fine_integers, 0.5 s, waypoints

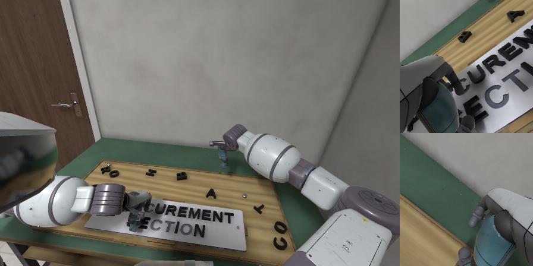R 800 -359 120, 0 0 -100, 100 1 0, 26, tips 24 26 134, 25 91 135, 9 54 93. L 523 -10 42, 1 1 -100, -98 21 -1, 30, tips 24 -24 133, 24 -93 135, 9 -55 85. Base. Camera 28 -204 689, 89 -4 -46, -2 -100 5
80012,-35936,12013,-22143,-22284,13,2650,2440,2574,13384,2526,9096,13545,871,5432,9291,52349,-982,4195,-19625,24405,-22,2963,2409,-2390,13341,2433,-9269,13544,870,-5518,8505,0,0,0

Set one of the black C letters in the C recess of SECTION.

79979,-35856,12070,-22147,-22291,24,2668,2440,2514,13391,2528,9101,13540,871,5422,9290,56945,6343,5199,-10914,29456,-1,2999,2417,-2369,13341,2421,-9296,13541,870,-5398,9217,-3,-5,-1
